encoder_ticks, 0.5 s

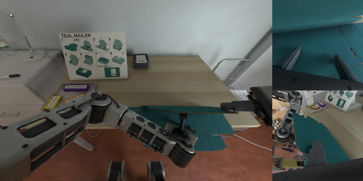R joints 52 110 -76 119 165 -58 -105, 294 -300 939, 23 87 -43, 97 -25 0, 0. L joints 59 -15 -112 94 7 -82 97, 317 -208 758, 69 -38 -62, -49 -87 0, 84. Torso joints 344. Base. Head 0 48. Camera 118 1 1215, 67 0 -74, 0 -100 0
2640,3298,1183,3399,3920,1387,853,0,2723,1882,771,3119,2125,1110,3147,84,344,0,0,2048,2047,2595

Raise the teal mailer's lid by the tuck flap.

2714,3272,1147,3380,3880,1369,906,0,2717,1885,768,3104,2140,1125,3145,84,342,0,0,2048,2047,2594
